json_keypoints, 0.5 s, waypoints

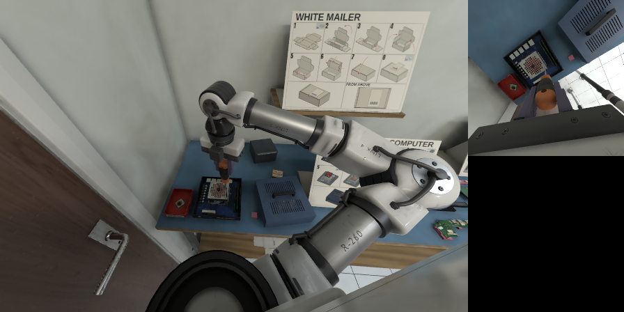R 564 -85 245, 0 -2 -100, -65 -76 1, 31. Base. Head -16 45. Camera 248 -23 620, 68 -20 -71, -28 -96 0
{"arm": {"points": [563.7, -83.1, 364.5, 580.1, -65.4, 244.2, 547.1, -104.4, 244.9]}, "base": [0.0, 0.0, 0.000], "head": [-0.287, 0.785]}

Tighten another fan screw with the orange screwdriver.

{"arm": {"points": [564.2, -79.6, 364.5, 555.3, -62.6, 244.3, 574.2, -99.5, 244.8]}, "base": [-0.3, -0.2, 0.000], "head": [-0.285, 0.785]}
